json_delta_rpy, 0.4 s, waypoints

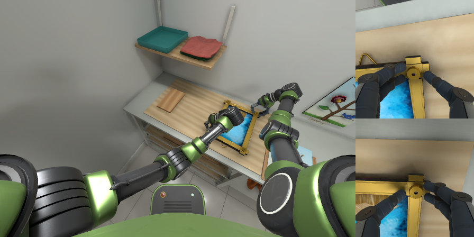R 633 -577 854, -2 -3 -100, -42 -91 3, 31, tips 0 -24 145, 12 24 146, -12 24 146. L 479 -220 854, -3 -2 -100, 70 71 -4, 31, tips 0 24 145, 12 -24 147, -12 -24 146. Base. Head 0 55. Camera 106 -4 1538, 57 0 -82, 0 -100 0

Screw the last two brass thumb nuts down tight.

{"right": {"position": {"x": -0.4, "y": -0.5, "z": 0.2}, "rotation": {"roll": -0.2, "pitch": 0.1, "yaw": -2.1}, "grip": 0.17, "thumb": {"thumb_x": 0.0, "thumb_y": 5.3, "thumb_z": 0.0}, "index": {"index_x": 0.0, "index_y": -5.2, "index_z": 0.0}, "middle": {"middle_x": 0.0, "middle_y": -5.6, "middle_z": 0.0}}, "left": {"position": {"x": 0.2, "y": -0.6, "z": -0.3}, "rotation": {"roll": 0.1, "pitch": 0.1, "yaw": -2.2}, "grip": 0.17, "thumb": {"thumb_x": 0.0, "thumb_y": -5.1, "thumb_z": 0.0}, "index": {"index_x": 0.0, "index_y": 6.7, "index_z": 0.0}, "middle": {"middle_x": 0.0, "middle_y": 5.5, "middle_z": 0.0}}, "base": {"forward": 0.1, "left": -0.1, "turn_left": 0.0}, "head": {"pan": 0.0, "tilt": -0.1}}
